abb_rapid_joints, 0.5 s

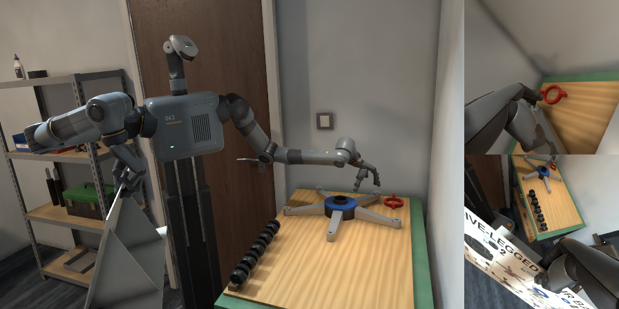R joints 53 81 -33 118 102 -99 -27, 481 -291 1235, -11 -49 -87, 18 85 -50, 0, tips 17 40 123, 24 53 124, 6 53 124, -14 43 56. L joints -13 30 32 90 1 -76 62, 301 717 943, 0 -1 -100, 0 -100 1, 96, tips 17 13 122, 29 -105 124, 6 -107 125, -13 -40 66. Torso joints 804. Base. Camera 1372 -295 1545, -90 33 -28, 37 92 -10
T_ROB_R: MoveAbsJ [53.2,80.9,-32.8,117.5,102.1,-98.6,-27.5], vmax, fine, tool0;
T_ROB_R: g_MoveTo 0.0;
T_ROB_R: Set_thumb [16.6,39.8,123.4];
T_ROB_R: Set_index [24.0,52.6,124.5];
T_ROB_R: Set_middle [5.6,52.9,124.1];
T_ROB_R: Set_ring [-13.6,43.2,56.3];
T_ROB_L: MoveAbsJ [-12.9,30.1,31.6,89.7,0.6,-75.9,61.6], vmax, fine, tool0;
T_ROB_L: g_MoveTo 96.0;
T_ROB_L: Set_thumb [16.7,13.1,121.8];
T_ROB_L: Set_index [28.9,-104.6,124.0];
T_ROB_L: Set_middle [5.6,-107.0,124.5];
T_ROB_L: Set_ring [-13.1,-40.3,66.5];
Set_torso [803.7];
Set_base [0.0,0.0,0.0];

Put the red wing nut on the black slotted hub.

T_ROB_R: MoveAbsJ [53.3,80.9,-32.8,117.6,102.1,-98.8,-27.4], vmax, fine, tool0;
T_ROB_R: Set_thumb [25.6,78.8,100.4];
T_ROB_R: Set_index [22.0,26.0,108.7];
T_ROB_R: Set_middle [5.6,38.0,115.3];
T_ROB_R: Set_ring [-13.5,43.3,56.3];
T_ROB_L: MoveAbsJ [-3.1,46.4,31.2,59.8,18.6,-55.8,38.2], vmax, fine, tool0;
T_ROB_L: Set_thumb [16.7,13.3,121.8];
T_ROB_L: Set_index [28.6,-106.4,124.0];
T_ROB_L: Set_middle [5.6,-107.3,124.2];
T_ROB_L: Set_ring [-13.3,-40.1,65.8];
Set_base [0.1,0.0,0.0];
